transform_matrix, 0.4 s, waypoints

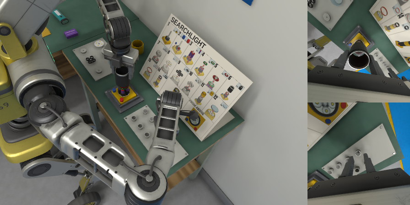R 373 -293 48, 0 0 -100, -28 -96 0, 30. L 326 -43 153, 0 0 -100, 64 -77 0, 58. Base. Camera 89 -610 860, 32 46 -83, 87 -49 6
right matrix: 0.961 -0.278 0.005 0.373 -0.278 -0.961 0.002 -0.293 0.004 -0.003 -1.000 0.048; gripper: 0.030
left matrix: 0.770 0.638 -0.001 0.326 0.638 -0.770 -0.001 -0.043 -0.001 0.000 -1.000 0.153; gripper: 0.058
base: 0.000 0.000 0.000

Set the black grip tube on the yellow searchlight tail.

left matrix: 0.771 0.636 0.000 0.327 0.636 -0.771 -0.002 -0.042 -0.001 0.001 -1.000 0.134; gripper: 0.054
